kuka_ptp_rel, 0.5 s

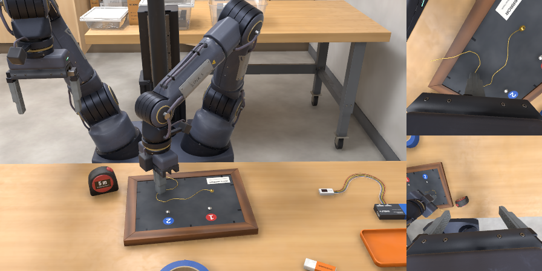R joints -13 12 7 71 -21 103 15, 422 -221 273, 0 0 -100, 0 -100 0, 110. L joints -26 35 12 99 -26 62 -5, 406 4 28, -1 1 -100, 84 55 0, 0. Torso joints 418. Camera 1224 63 651, -86 5 -50, 6 100 -1

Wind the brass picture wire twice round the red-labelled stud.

L: PTP_REL {A1 -0.25, A2 -1.03, A3 0.40, A4 -1.43, A5 0.72, A6 2.18, A7 -0.38}
